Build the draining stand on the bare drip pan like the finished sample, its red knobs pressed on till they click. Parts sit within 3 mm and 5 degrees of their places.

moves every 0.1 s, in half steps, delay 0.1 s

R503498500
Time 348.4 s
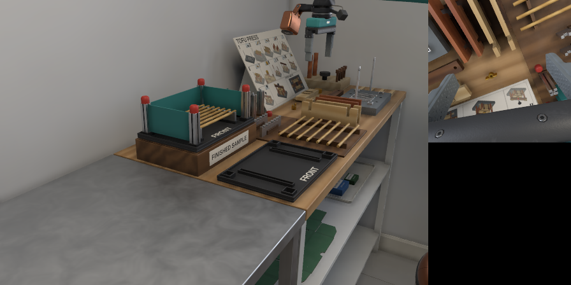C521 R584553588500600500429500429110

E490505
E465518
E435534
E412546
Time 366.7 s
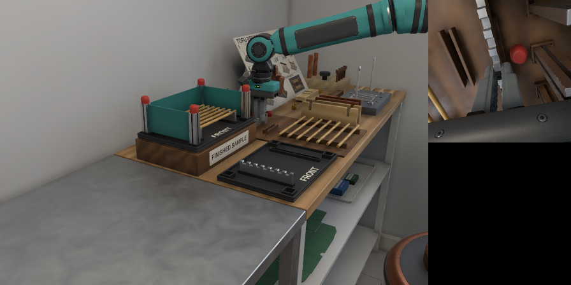C521 R534599565500600500416500554008

R503430498
R504406495500498500500
R507396486500490500500
R513402475500480500500
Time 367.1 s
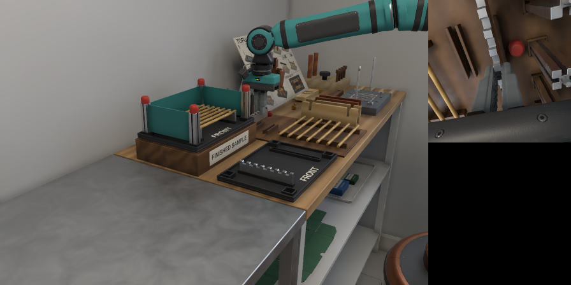C521 R534592565500600500416500554008

R520422461500470500500
R526444450500462500500
R528470442500456500500
R530488437498452501500
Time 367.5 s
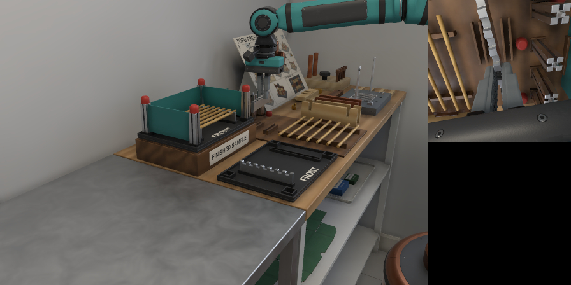C521 R537579560500600500410500543008

R530502436498450501500
R531510435498450501500
R531514435500450500500
R531516434500450500500
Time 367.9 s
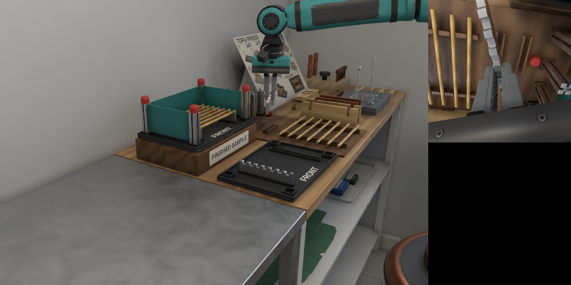C521 R541578550500600500402500518008

R531518434500450500500
R529518435498450500500
R530518435498450500500
R526518434500450500500
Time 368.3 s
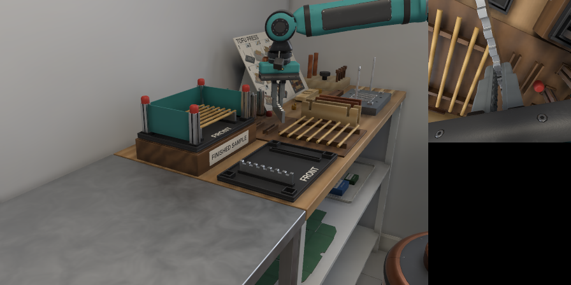C521 R545581540500600500400500490008

R523518433500450500500
R520518433500450502500
R517520432499450502500
R514520430497450501500
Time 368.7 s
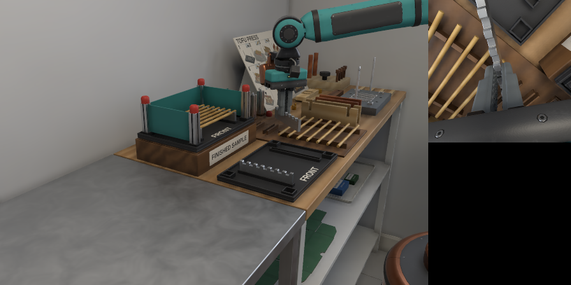C521 R549585530500600501407500464008

R511518430498450499500
R506518428498450499500
R501518429500450500500
R497518428500452500500
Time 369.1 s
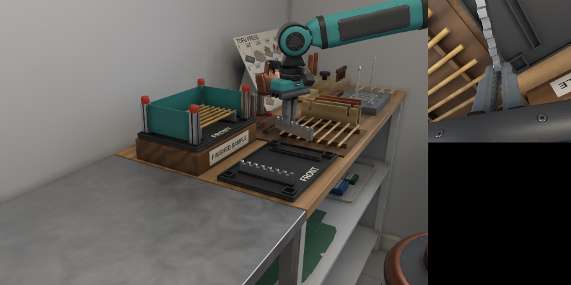C521 R550588519500600500420500440008

R494516434499456502500
R493516442499462501500
R494516457499472501500
R496518473500482500500
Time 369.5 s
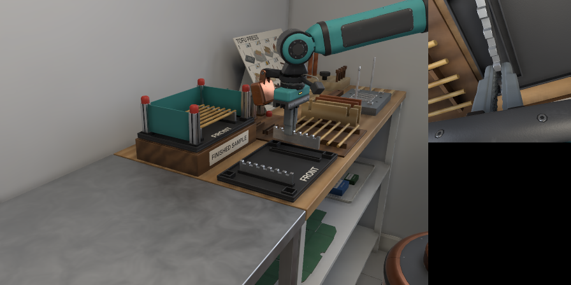C521 R549591508500600500437500422008

R498514484500490500500
hold
hold
hold
